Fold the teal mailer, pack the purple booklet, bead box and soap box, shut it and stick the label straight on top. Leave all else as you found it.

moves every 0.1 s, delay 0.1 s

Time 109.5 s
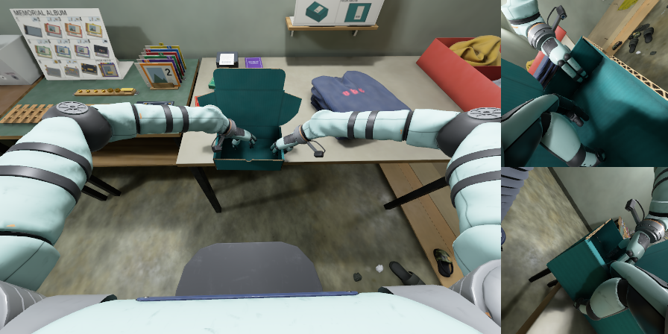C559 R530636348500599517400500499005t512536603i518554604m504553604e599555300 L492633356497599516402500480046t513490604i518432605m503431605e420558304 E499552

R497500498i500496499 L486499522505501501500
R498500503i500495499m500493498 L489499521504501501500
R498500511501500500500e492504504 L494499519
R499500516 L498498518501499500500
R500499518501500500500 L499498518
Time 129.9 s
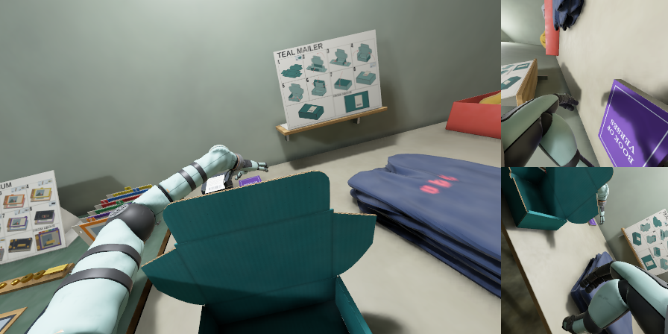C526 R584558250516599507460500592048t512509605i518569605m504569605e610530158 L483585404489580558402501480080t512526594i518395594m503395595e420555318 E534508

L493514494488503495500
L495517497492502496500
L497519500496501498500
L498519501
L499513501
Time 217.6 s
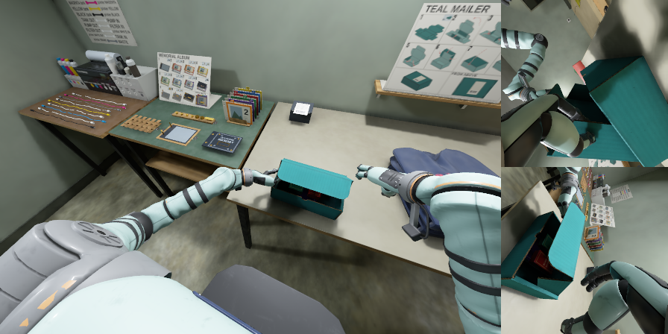C550 R578597316535587534442492581055t512505604i518573605m503573605e600608232 L522622347567519571426510567000t512467602i518458605m503455603e416612290 E525545

hold
R500498499500500501500
hold
R500499499 Lt506479490i498523486
Re497503500
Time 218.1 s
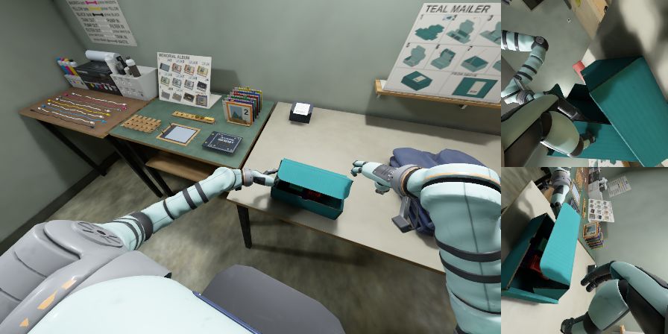C550 R576597317534589531445492583055t512505604i518573605m503573605e599606236 L522622347567519571426510567000t512466602i518458605m503455603e416612290 E525545

hold
hold
R484498508497506504500 Lt505482492i498520489
R467498517495512509500 Lt502492497i499509496m500501499
R460498521494514510500e469497537 Lt500501500i500499500m500499500
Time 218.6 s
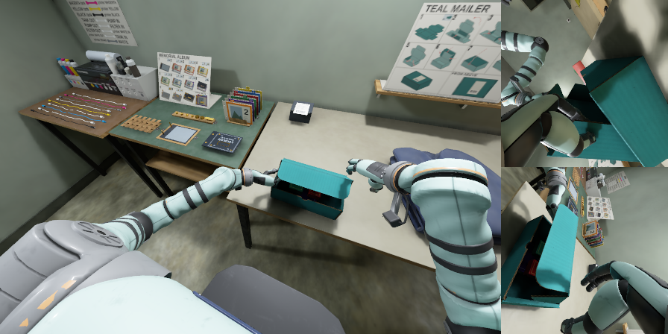C550 R573597318532590528448492585055t512505604i518573605m503573605e597606240 L522622347567519571426510567000t512467602i517458605m503455603e416612291 E525545

R461498521494515510500 Li500499500
R461498520494515511500e474489532 Lt500502500i501499500m500498500
R461498519494514511500e487480529 L500500497t501502500i500498500m500498500
R463499519494514510500e493475528 L495502490t501505500i500496499m500495500
R465502518494514511500e494476526 L488504482t501511501i500487499m500492501
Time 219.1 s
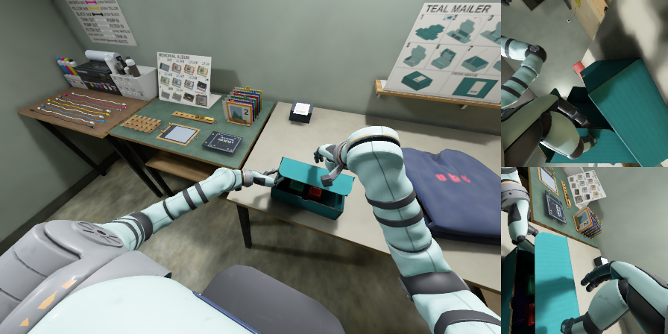C550 R548597330517598507478497598055t512505604i518573605m503573605e583601258 L521623346568519571426510567004t511470603i517455605m503452604e416612290 E525545

R469507516493513511500e495478521 L484503481499500501500i500488500m500492501
R474512515493511510500e496480517 L482501486497499502500t501506502i500491501
R478516514493510510500e498482513 L478497499493496505500m500497501
R483518511493509510500e499485510 L475494509489494509500
R491511506495505506500e500491505 L476491514487493510500
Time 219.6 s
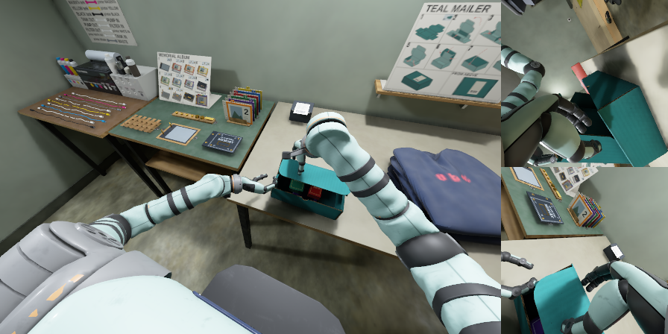C550 R532603339499600491501509600055t512505604i518573605m503573605e580588270 L511624341563529572423511563024t513479604i517442605m503444605e405607287 E525545

L480491517486494509500
R500499498501500501500t500501501 L492492522485496508500
Ri500500501 L505494527484498506500
L513495531483500505500
Ri500499501 L517496532482501504500
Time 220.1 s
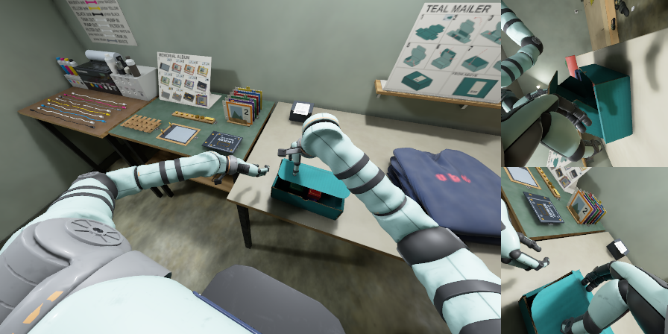C550 R531605340495599488504512599055t512506605i518574605m503573605e580586271 L505622354551557564417515553024t513479605i517442606m503443605e400585305 E525545

Ri501500500 L519496532482502504500
Rt501505500i500497500m500498500 L519497532483502504500
Rt501507500 L520497532483501504500
Ri500497500m500498500 L523497529483501504500
Rt500505500i500496500m500498500 L530499522484500504500
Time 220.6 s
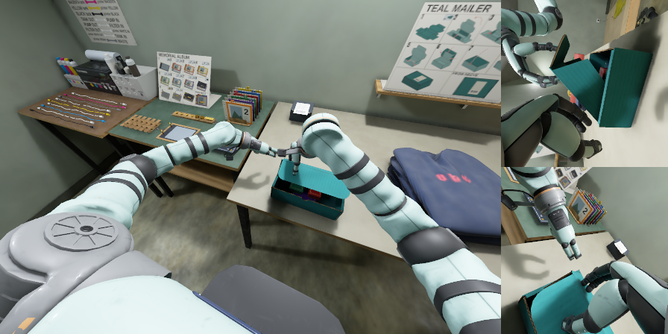C550 R531605340495599489504512599052t513508605i517573606m503571605e580586271 L515622370549577541417526549024t513479605i517442606m503443605e420585319 E525545

Rt500505500i500495500m500497500 L538501514486500504500
Ri500495500m500497500 L543503503490500504500
Rm500497500 L544505493493499503500e547494505
Rt500501500 L543506488495499503500
Ri500497500 L540507488496500503500
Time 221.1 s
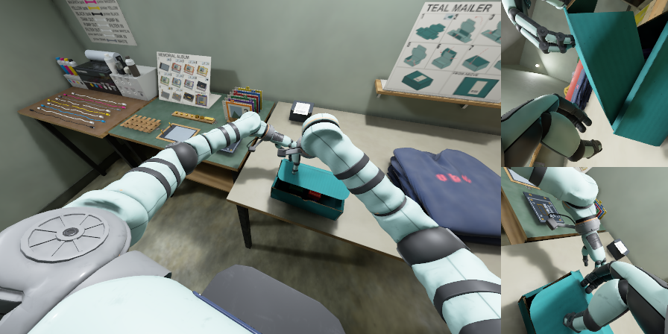C550 R530605340495599489504512599044t513513605i517571606m504569605e579586270 L537625375544588519416533542024t513479605i517442606m503443605e448581326 E525545

Rm500498500 L526513489497500502500
Rt500499500 L511517490498499501500
L501512490498499501500
Rm500499500 L496506489498500501500
Ri500499500
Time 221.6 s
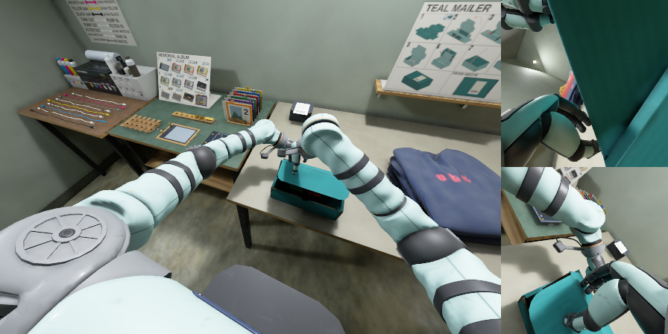C550 R530605340495599489504512599044t513512605i517570606m503567605e579586270 L547632370541590514415533540023t513479605i517442606m503443605e461583324 E525545

Rt500499500 L499499496
hold
hold
R504501495506500497500
R507504493513499494500
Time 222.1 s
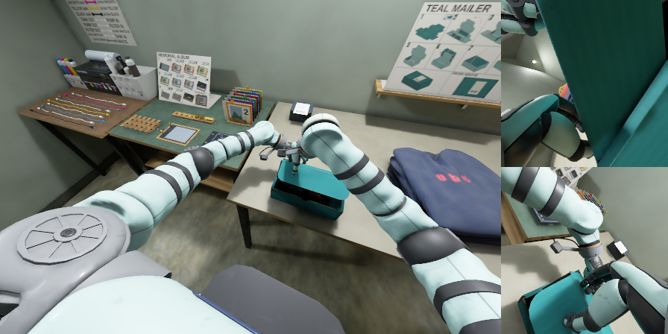C550 R531606340496599490504510599045t513511605i517570606m504567605e579586270 L546633369541590513415533540023t513479605i517442606m503443605e460584324 E525545

R506507495516499493500
R504510500515500494500
R504513504511500495500
R504516505507500497500
R502518503506500497500t498497500i500501500m500504500
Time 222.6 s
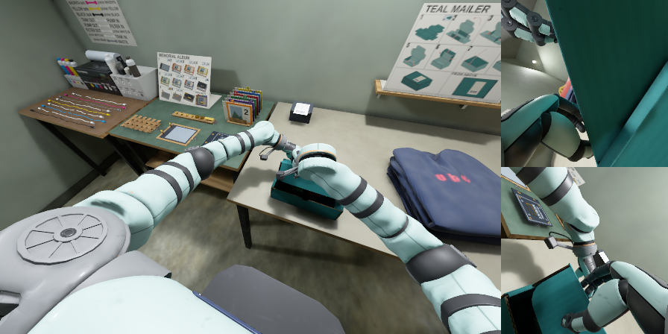C550 R533611341506599514503485599046t515510605i517569606m504567605e584593265 L546633369541590513415533540023t513479605i517442606m503443605e460584324 E525545

R501519499508500496500t498496500i500504500m500506500
R500519495512500495500t497496499
R498518492515500493500i500503500
R497516490516500493500
R496514489515500493500t497502500i501499500
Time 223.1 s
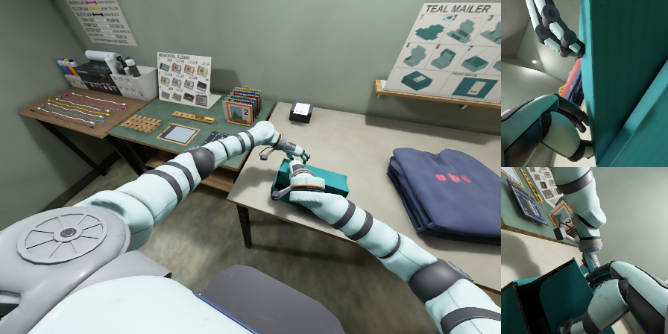C550 R533620340515593534501465594059t513502604i517575605m503572605e585599259 L546633369541590513415533540023t513479605i517442606m503443605e460584324 E525545

R497508493510499496500t498503500
Rt498504500i501496500
Rt498505500i501495500
Ri501495500
R500500499t499505501i501494500
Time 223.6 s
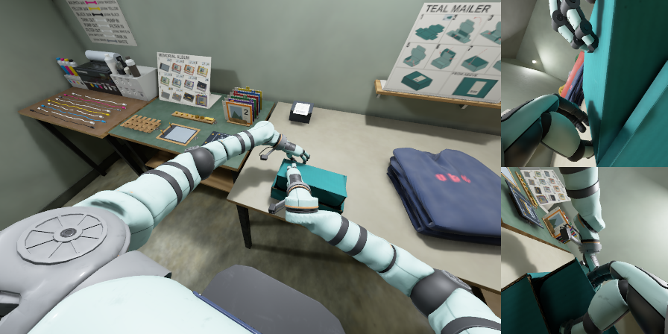C550 R532623338519587545499454589059t512503604i518576605m503573605e585603254 L546633369541590513415533540023t513479605i517442606m503443605e460584324 E525545

Rt499506501
R500499499494500502500i500493500e501495505
R500499499487500505500t499506500i500493500
R500498500484500507500t499506500i500492500
R500498500483500508500i500492500
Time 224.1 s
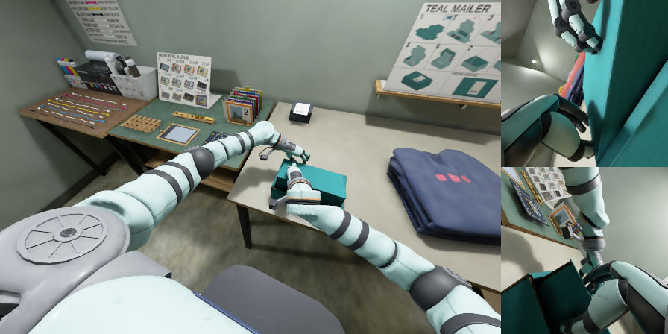C550 R532623337515593534501466594057t512505605i518575605m503573605e585601256 L546633369541590513415533540023t513479605i517442606m503443605e460584324 E525545

R501499500483499508500e498491510
R501501499483499507500i500492501
R501503499483500507500t499506500
R501505500483500507500
R500508499485500506500i500492500
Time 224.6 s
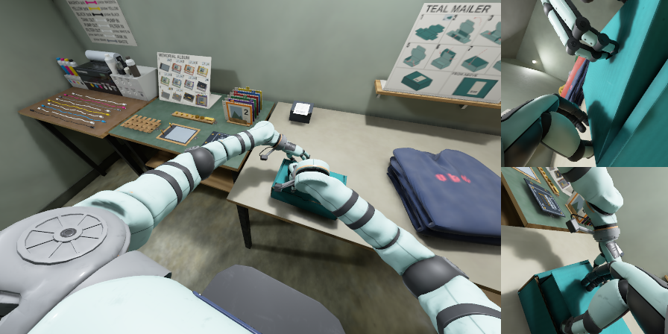C550 R532624337501600502503498600055t513505605i518573605m503574605e583598260 L546633369541590513415533540023t513479605i517442606m503443605e460584324 E525545

R500512499488500505500
R500509498492500503500t500500499i500497500
R500503498t501497500i500504500
Rt501496500i500506500
Ri500506500
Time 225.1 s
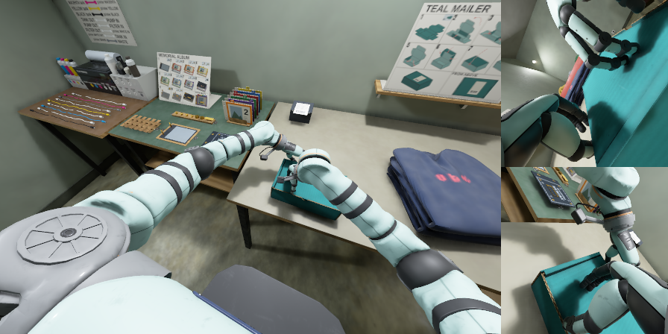C550 R531628336495599487503513599050t512508604i518568606m503574605e581597263 L546633369541590513415533540023t513479605i517442606m503443605e460584324 E525545

Rt500501500i500499500m500498501 L500498499m500499500
R502491496t500505500i500496500m500495501 L499489501t500504500i500496500m500495500
R505477493 L497476503
R514468488501497500500t500505500i500495500m500495500 L494467506499498499500
R525467482502494498500t500504500i500495500m500495500 L489464509499496497500e484485509
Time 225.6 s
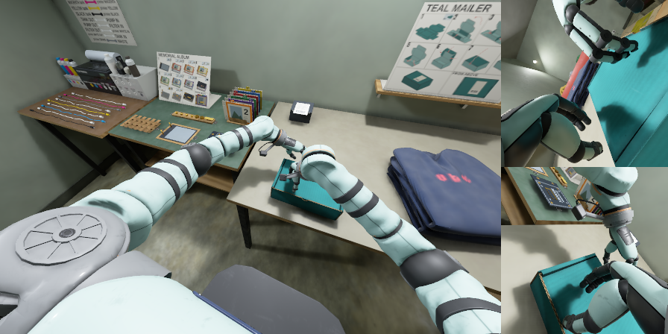C550 R532624335494599487503513599046t513510605i518568606m503570606e582596263 L545628370541590513415533540029t513481605i517440606m503440605e458582325 E525545

R535472477502491497500t500504500i500495500m500495500 L483468512499492495500
R542477475503489496500t500504500i500494500m500495500 L477475515497489492500
R544480474503489496500t500504500i500494500m500494500 L474480517497487490500
R544481474503489496500t500504500i500494500m500494500 L473482517497486490500
R544481474503488496500t500504500i500494500m500494500 L473482517497486490500
